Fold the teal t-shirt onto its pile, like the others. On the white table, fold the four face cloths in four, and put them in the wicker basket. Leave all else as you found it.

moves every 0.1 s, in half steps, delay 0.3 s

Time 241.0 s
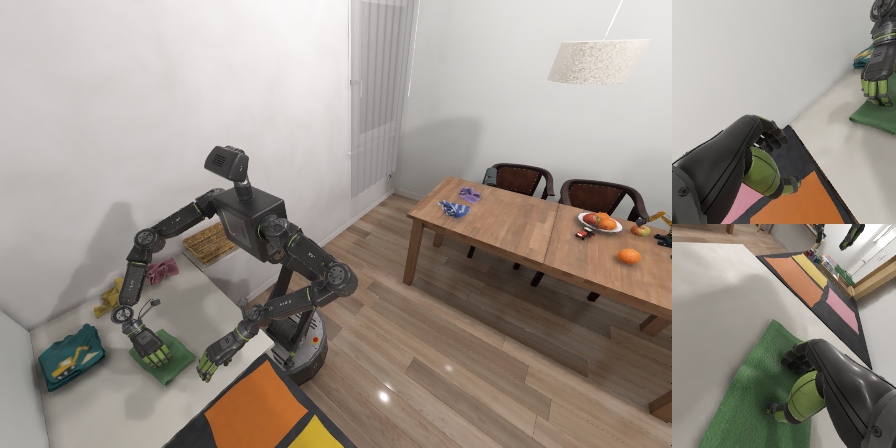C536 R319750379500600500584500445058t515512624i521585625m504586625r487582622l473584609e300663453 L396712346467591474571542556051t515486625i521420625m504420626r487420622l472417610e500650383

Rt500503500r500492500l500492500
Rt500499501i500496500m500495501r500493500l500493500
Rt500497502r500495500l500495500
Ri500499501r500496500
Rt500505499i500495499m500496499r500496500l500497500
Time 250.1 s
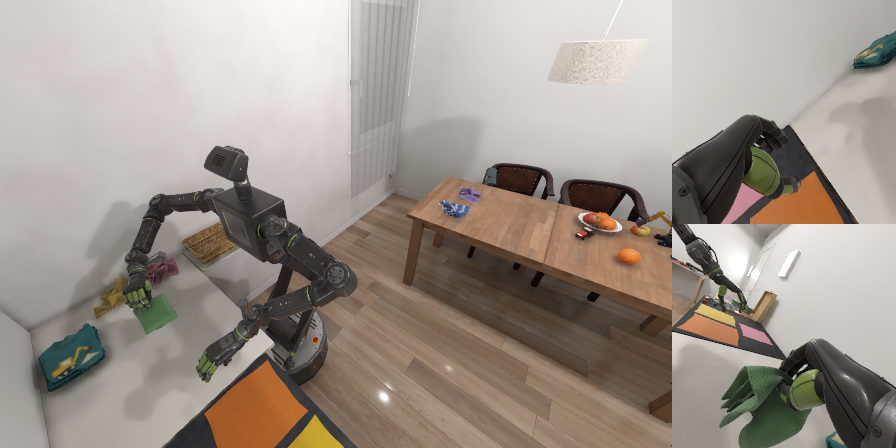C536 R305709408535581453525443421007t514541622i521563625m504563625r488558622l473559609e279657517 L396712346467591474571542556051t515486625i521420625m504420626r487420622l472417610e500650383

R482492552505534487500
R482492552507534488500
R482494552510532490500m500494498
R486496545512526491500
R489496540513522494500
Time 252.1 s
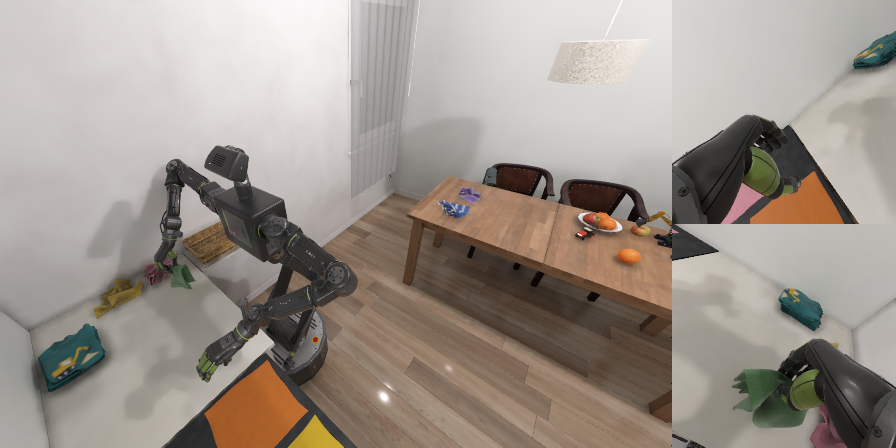C536 R299715464520598494438507422007t511539623i521560625m504562625r488558622l473559609e295626550 L396712346467591474571542556051t515486625i521420625m504420626r487420622l472417610e500651383

R504512544536498493500
R503512539534496494500t505518493
R502506524521498496500l500499500e493478464
R501500510
R501498503501500498500i500490497
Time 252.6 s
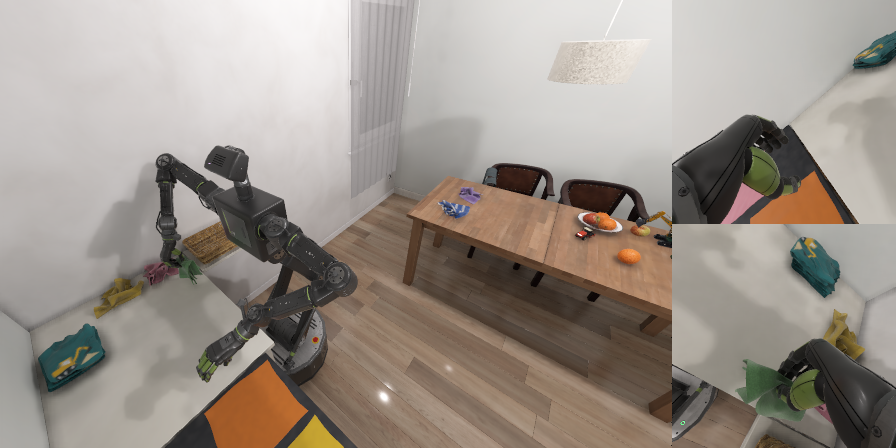C536 R300719477526593526440537429007t512538623i521559625m504561625r488557622l473558609e293614540 L396712346467591474571542556051t515486625i521420625m504420626r487420622l472417610e500651383

hold
hold
Rt505519493m501494498r500498500
hold
hold
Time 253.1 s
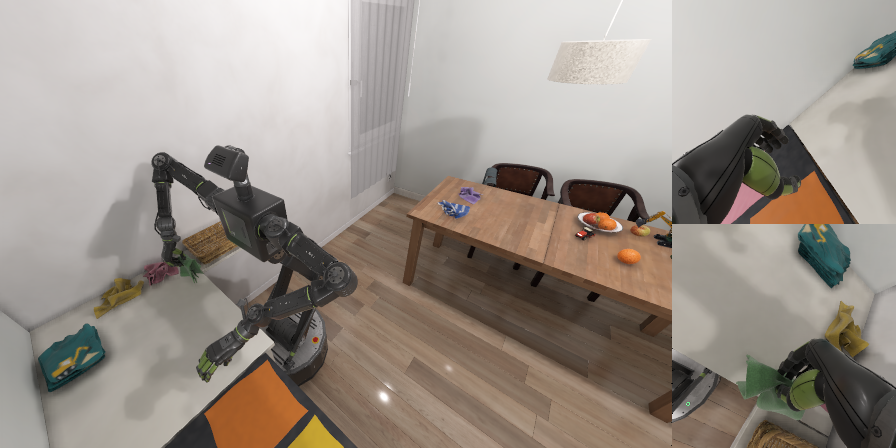C536 R300719479528591532442543431007t512538623i522559625m504560625r488557622l473557609e292611535 L396712346467591474571542556051t515486625i521420625m504420626r487420622l472417610e500651383

R503500499r500498499
Rl500499500
hold
hold
hold
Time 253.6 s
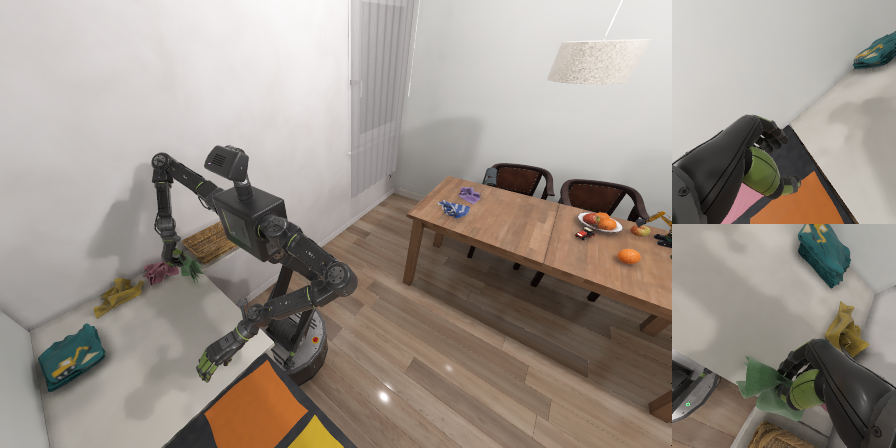C536 R301719479528591532442542431006t512538624i522559625m504560625r488556622l473557609e292612535 L396712346467591474571542556051t515486625i521420625m504420626r487420622l472417610e500651383

hold
hold
hold
hold
hold
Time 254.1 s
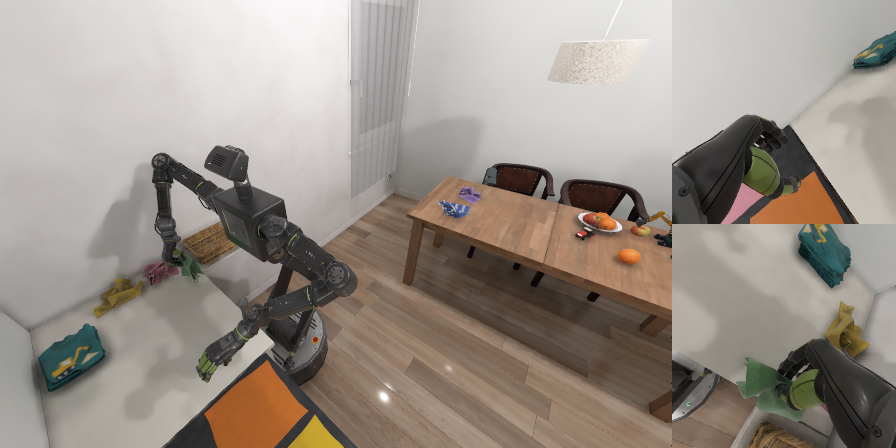C536 R301719479528591532442542431006t512538624i522559625m504560625r487556622l473556609e292612535 L396712346467591474571542556051t515486625i521420625m504420626r487420622l472417610e500651383

hold
hold
hold
hold
hold
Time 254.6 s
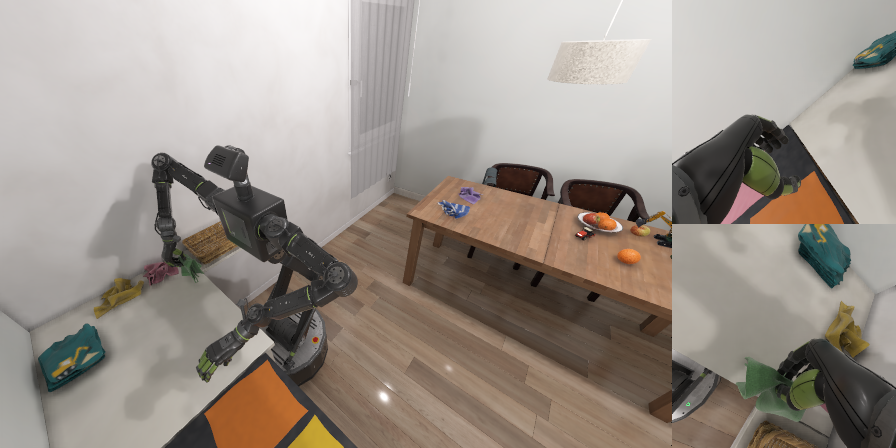C536 R301719479528591532442542431006t512538624i522559625m504560625r487556622l473556609e292612535 L396712346467591474571542556051t515486625i521420625m504420626r487420622l472417610e500651383

hold
hold
hold
hold
hold
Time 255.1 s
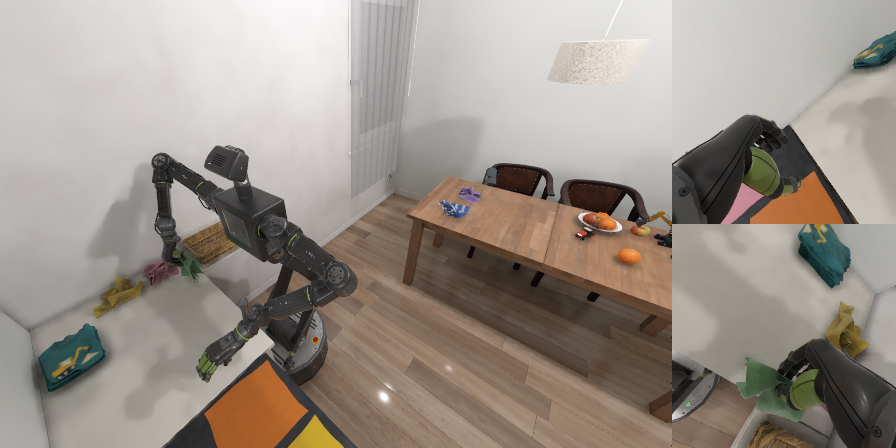C536 R301719479528591532442542431006t512538624i522559625m504560625r487556622l473556609e292612535 L396712346467591474571542556051t515486625i521420625m504420626r487420622l472417610e500651383

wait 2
R499498502e500520521
Re499544541
Re499556546
Re501554542
Re501554538
R502498501e503552532
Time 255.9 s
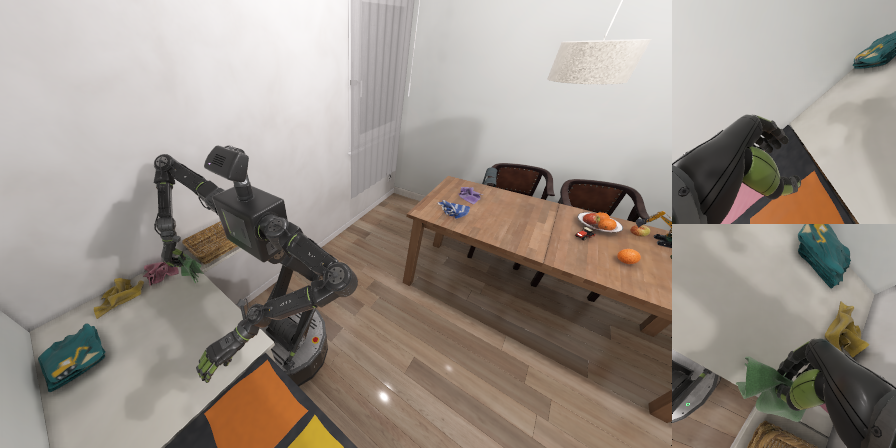C536 R300719479528591532442542431006t512538624i522559625m504560625r487556622l473556609e292616539 L396712346467591474571542556051t515486625i521420625m504420626r487420622l472417610e500651383

Re504546525
Re504542521
R500500500e503542518
R494506494503500499500e496546507
R489514487e492562498
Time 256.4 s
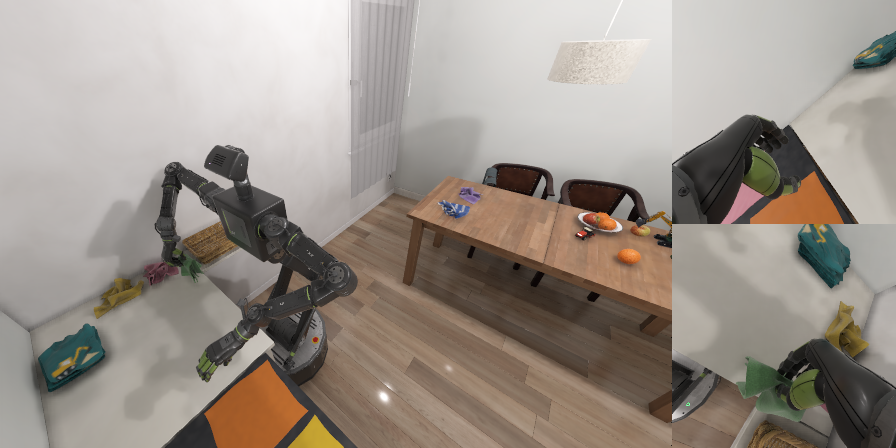C536 R300719479528591532442542431006t512538623i522559625m504560625r487556622l473556609e293630549 L396712346467591474571542556051t515486625i521420625m504420626r487420622l472417610e500651382

R483522481504500498500
R477524475505500496500
R477528475505500496500
R478528474506500497500t505520492i499490496
R478528474507500495500
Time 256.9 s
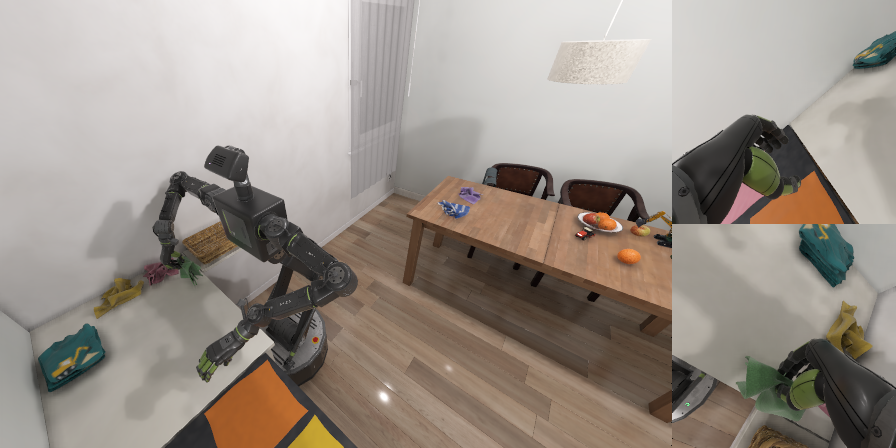C536 R298722476528590534442544431006t512538624i522559625m504560625r487556622l473556609e292646551 L396712346467591474571542556051t515486625i521420625m504420626r487420622l472417610e500651383

R478528474507500495500
R478528474507500495500
R478528474507500495500
R480528475506500494500
R480528475505500496500e495526460
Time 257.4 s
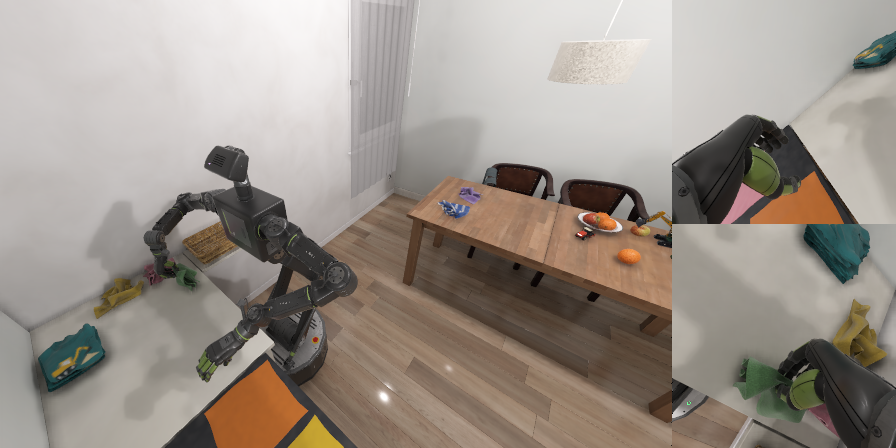C536 R292730469533586539444551434006t512538624i522559625m504560625r487556622l473556609e292672544 L396712346467591474571542556051t515486625i521420625m504420626r487420622l472417610e500651383

R478528474506500497500
R477526473506500497500
R478526474506500494500
R477526475506500494500
R477526475505500496500
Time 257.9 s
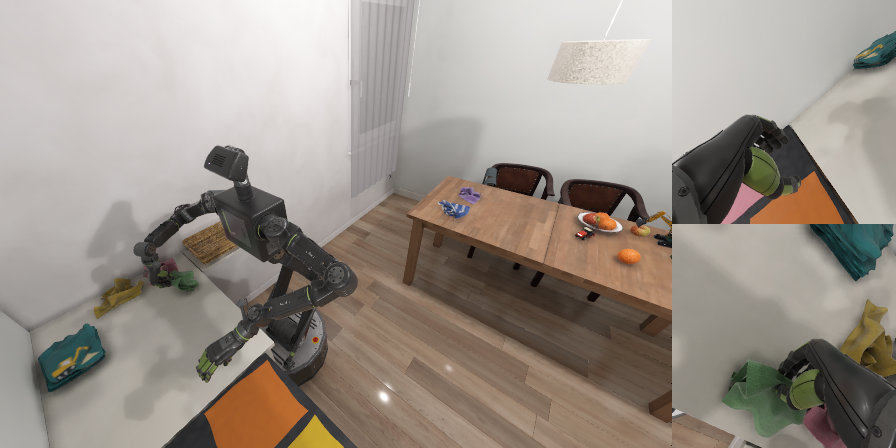C536 R286738462537582544447557437006t513538624i522558625m504560625r487556622l473556609e292683532 L396712346467591474571542556051t515486625i521420625m504420626r487420622l472417610e500651383

R479522476505500496500
R483516481504500498500
R489512487503500499500
hold
hold
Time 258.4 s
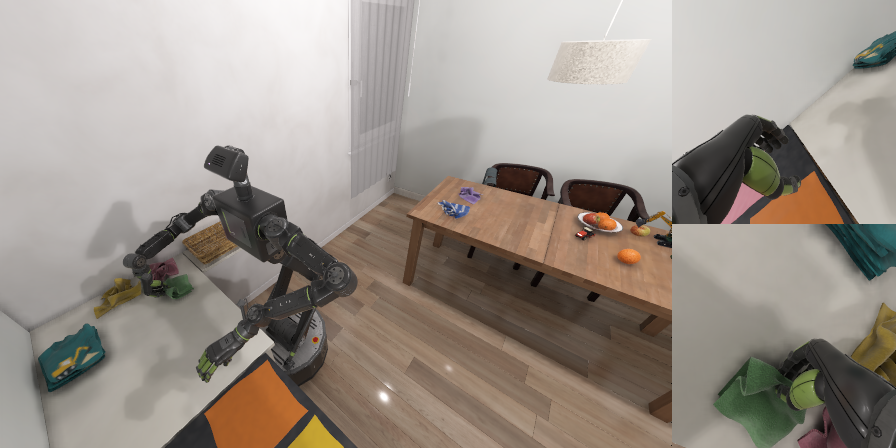C536 R280745455541577548450563440006t513538624i522558624m504560625r487556622l473556609e292689520 L396712346467591474571542556051t515486625i521420625m504420626r487420622l472417610e500651383

hold
hold
R499496502
R500494500t504515495i499493498m500496499r500501500l500502500
R502492501t503503499i499500500m500501500r500506500l500507500
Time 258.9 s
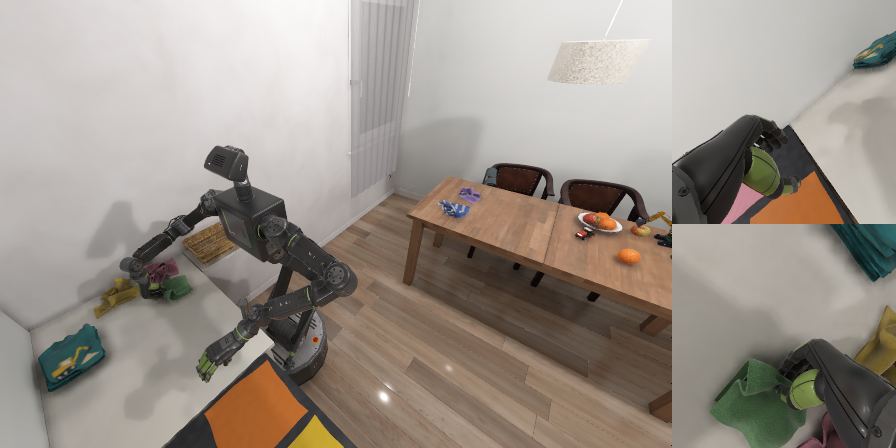C536 R279746453541577549451564441006t513538624i522558624m504560625r487556622l473556609e292690517 L396712346467591474571542556051t515486625i521420625m504420626r487420622l472417610e500651383

R502492501t503493500i499505500m500504500r500509500l499510500
R501492503t502485500i499512500m500511500r500510499l500513500
R501492503t502490500i500506500m500505500r500505500l500505500
R502492501t501483500i500514500m500512500r500511500l500512500
R500492500t500490500i500509500r500511500l500510500
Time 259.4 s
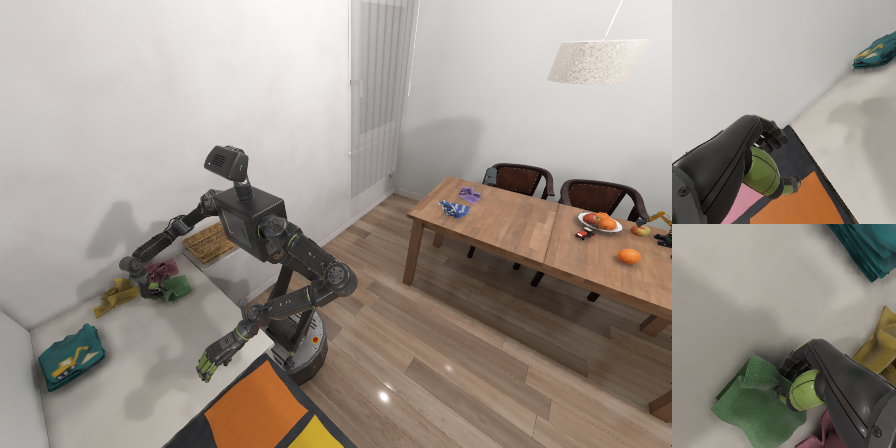C536 R279745453541577549451564441014t514534624i521562625m504563625r487562622l472564609e292690517 L396712346467591474571542556051t515486625i521420625m504420626r487420622l472417610e500651383

Rt500493500i500507500
Rt500499500i500501500
hold
R500496500t500499500i500501500m500501500r500501500l500501500
R496494495
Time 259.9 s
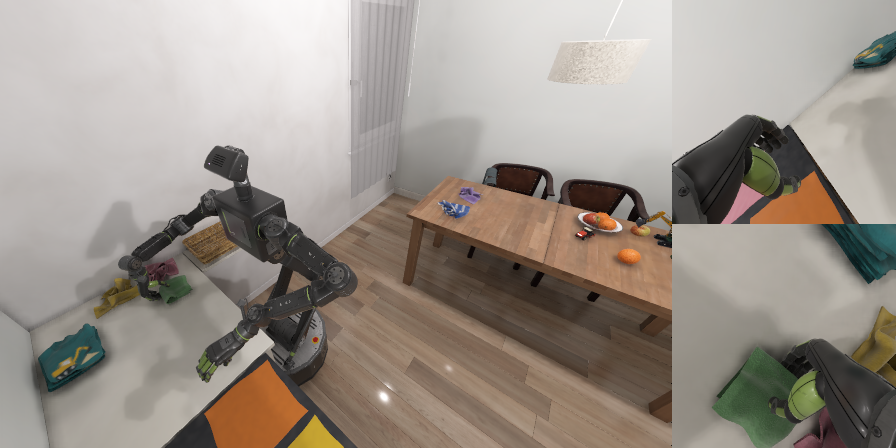C536 R279744453541577549451564441045t515517624i521577625m504576625r487576621l472578609e291689517 L396712346467591474571542556051t515486625i521420625m504420626r487420622l472417610e500651383

R489492487t500497500i500503500m500503500r500503500l500503500
R481488477
R477482473t500497500i500503500m500503500r500503500l500503500
R479474476496500502500
R483468481492500507500
R488460489490500510500
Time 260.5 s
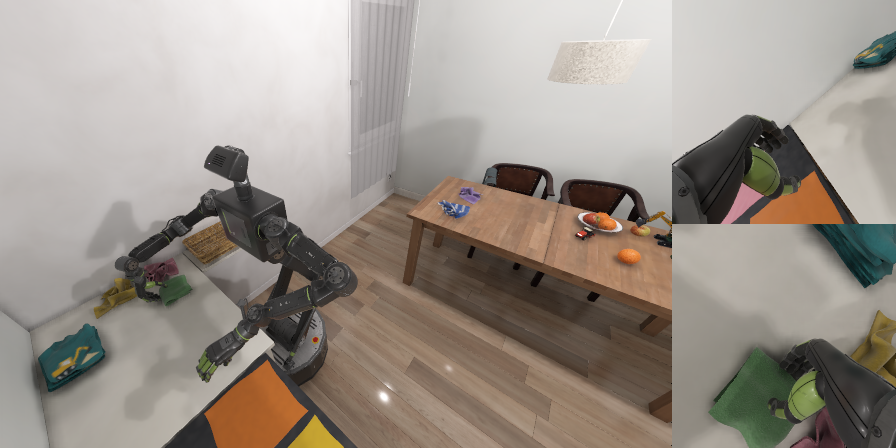C536 R276743450541577549451564441049t515515624i521579625m504579625r487579621l472581609e291689514 L396712346467591474571542556051t515486625i521420625m504420626r487420622l472417610e500651383

R491456492487500511500
R492454493486500513500
R495456493487500511500
R494464494489502507500
R496474495493500505500
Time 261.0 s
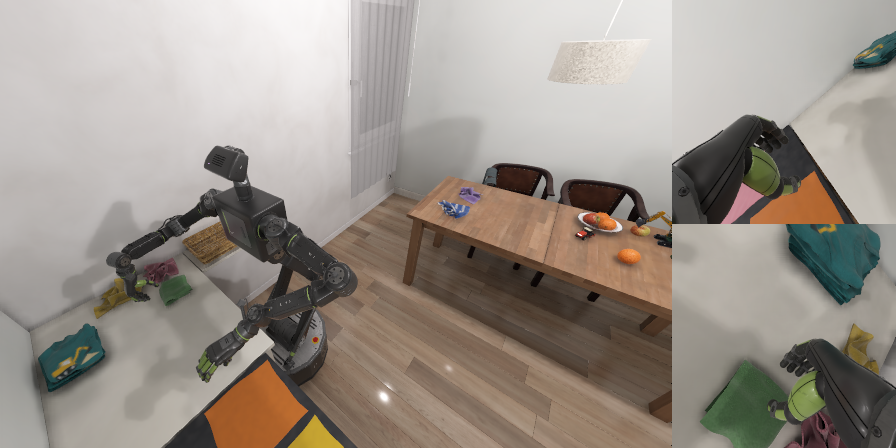C536 R271734445536582543447557437052t515513624i521581625m504581625r487581621l472583609e289687512 L396712346467591474571542556051t515486625i521420625m504420626r487420622l472417610e500651383

R498486499496500502500
R500492500499500502500
hold
hold
B501500500
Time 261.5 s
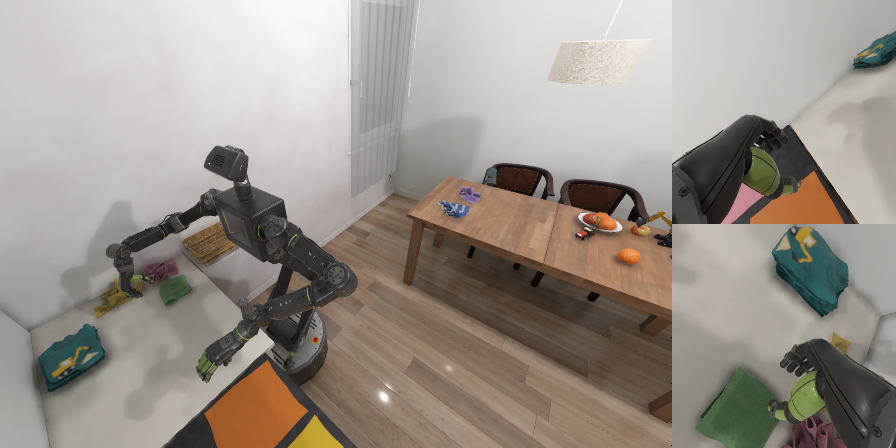C536 R270726443531588536443547432052t515513624i521581625m504581625r487581621l472583609e288684515 L396712346467591474571542556051t515486625i521420625m504420626r487420622l472417610e500651383

B509497503
B522492507
B535487510
B540485511
B538486511
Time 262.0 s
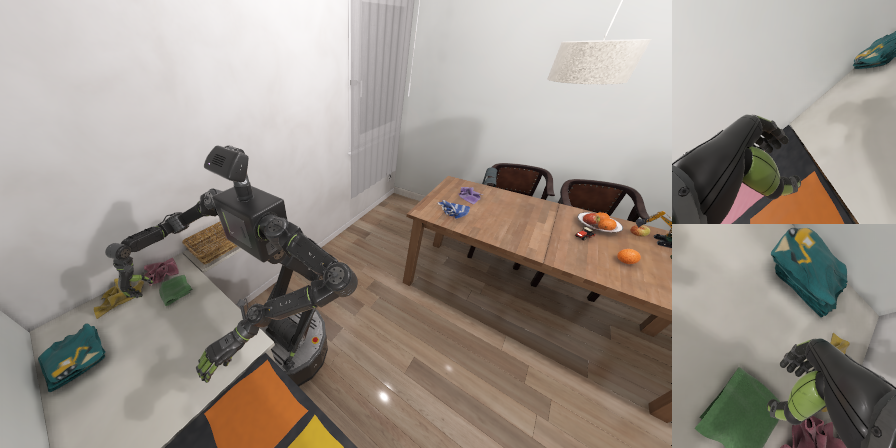C536 R270726442530588536443547432052t515513624i521581625m504581625r487581621l472583609e287684514 L396712346466590474571543556051t515486625i521420625m504420626r487420622l472417610e499651382

B527490508
B512495504
hold
hold
hold
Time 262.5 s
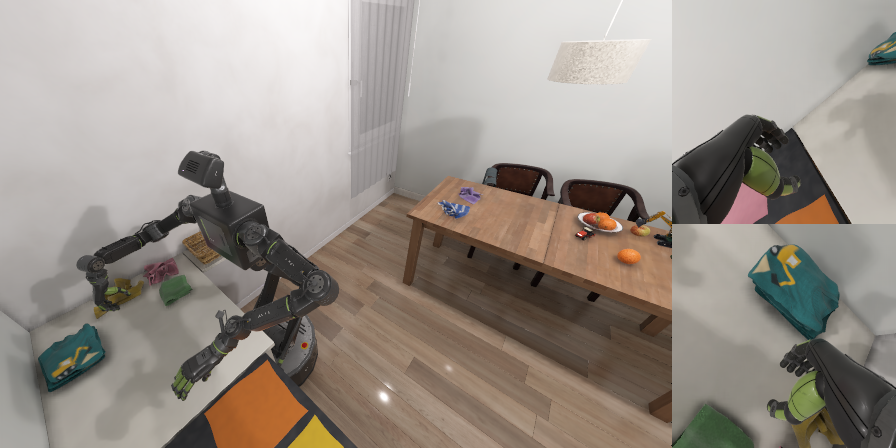C536 R252727425530588538446548431052t515513624i521581625m504581625r487581621l472583609e269684499 L382712334468591473569542559051t515486625i521420625m504420626r487420622l472417610e487651375

hold
R492506493
hold
hold
hold
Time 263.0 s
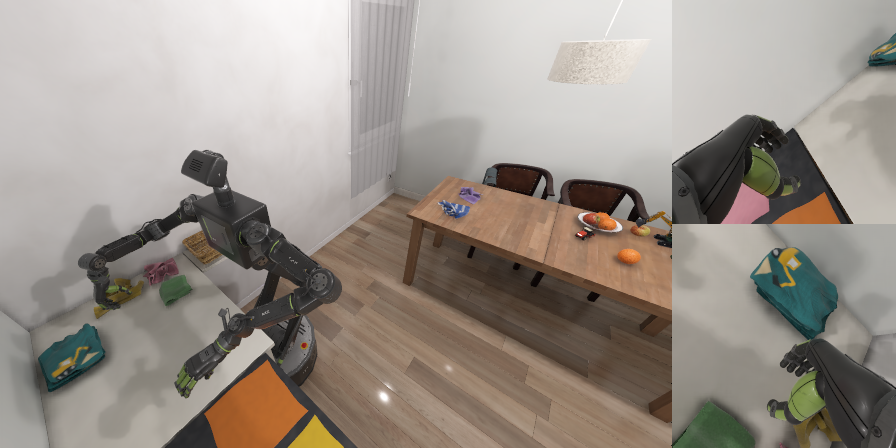C536 R255726427529588537446547430052t515513624i521581625m504581625r487581621l472583609e269684499 L384712335468590472569543559051t515486625i521420625m504420626r487420622l472417610e487651375

hold
R485500503496498502500t500502500i500499500r500499500l500499500
R467504502493494505500t500501500r500497500l500497500
R447506504487490506500t500507500i500497500m500498500
R434508506483488509500t500504500i500495500m500495500r500496500l500496500
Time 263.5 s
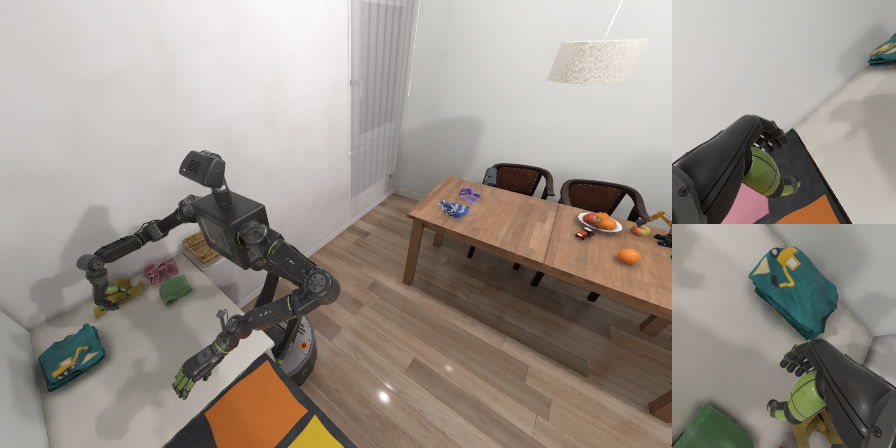C536 R254726426529588537446547430052t515513624i521581625m504581625r487581621l472583609e269684499 L383712335468591472569543559051t515486625i521420625m504420626r487420622l472417610e486651375

R426508508482488511500
R426508508482488511500t500501500i500499500m500499500r500496500l501496500
R427508506482486511500t500509499i500496500m500499500r500497500
R427508506481486512500t500503500i500496500m500495500r500495500l500496500
R427508506481488512500t500503500m500495500l500497500
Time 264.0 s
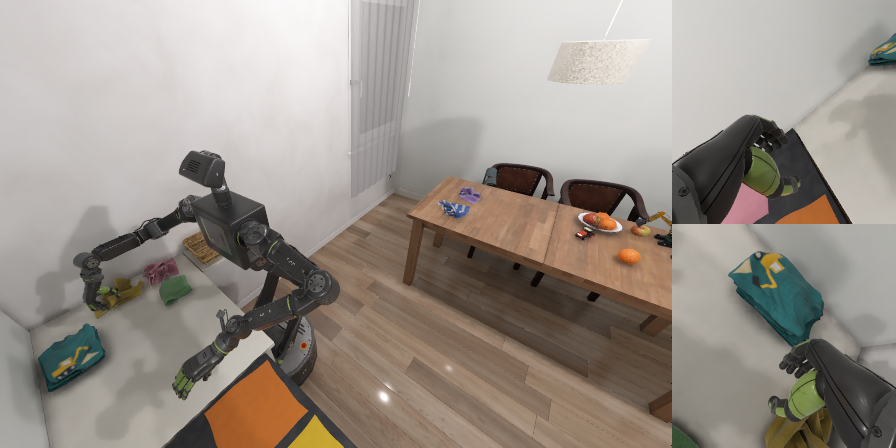C536 R239729427520594529450535421043t515518624i521576625m504577625r487576621l472578609e268683502 L383712335468591472569542559051t515486625i521420625m504420626r487420622l472417610e486651375

R430512506482488511500t500500501i500497500m500495500l500497500
R442526496483488509500t500502500i500499500m499500500
R459540488485490510500t501510498i500495499m500499499
R474540485489492507500t500504499i500499500m500499500
R486532488493494505500t501509498i500495499m500496499
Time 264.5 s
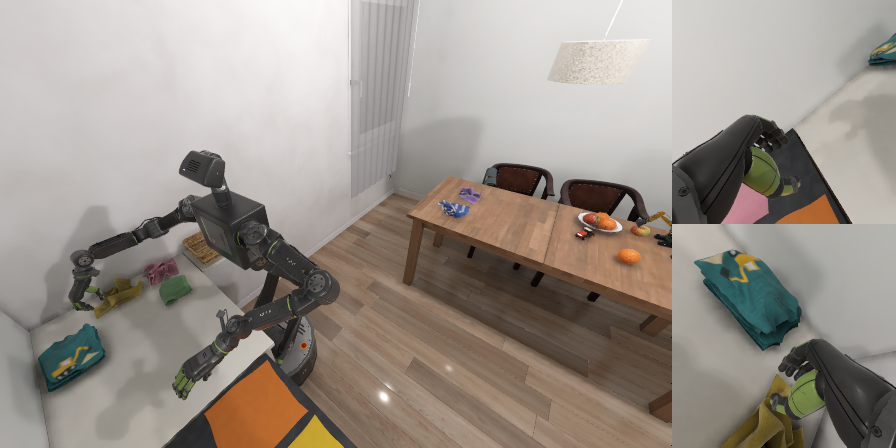C536 R219732427509598515458517411034t515523624i521572625m504572625r487571621l472573609e268683502 L383712335468591472569542559051t515486625i521420625m504420626r487420622l472417610e486651375

R495516493t500499500i500501500m500500501
Rt499494502i500501501m500500501
Rm500501501
hold
hold
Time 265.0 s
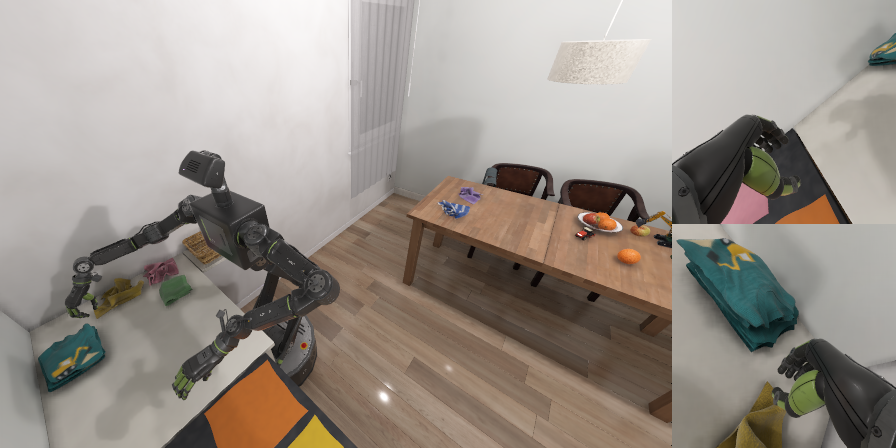C536 R211741423503600506463507407022t516531622i521567624m504569625r487571621l473573609e270686497 L383712335468591473569542559051t515486625i521420625m504420626r487420622l472417610e486651375

hold
R499512502
R497526501
R496532500
R496530500
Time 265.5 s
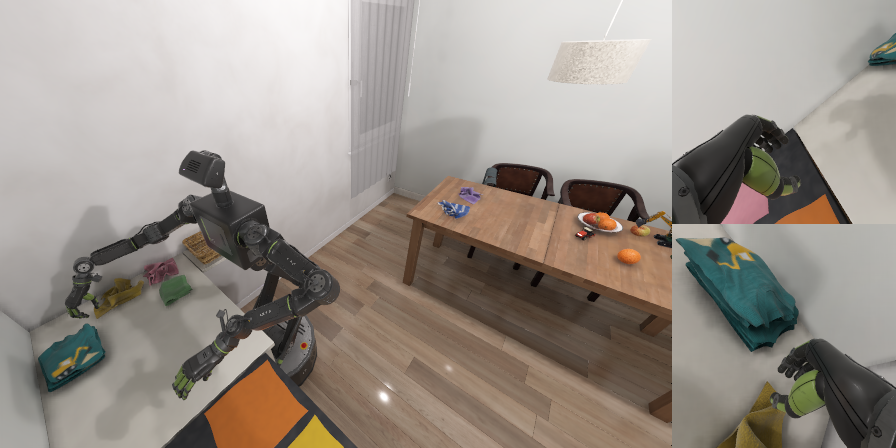C536 R211741424503600506463507407031t515524625i521570626m504570626r487571621l473573609e270686497 L383712335468591472569542559051t515486625i521420625m504420626r487420622l472417610e486651375

R497524501
R500518500
R502512501
R502508501
R502504501
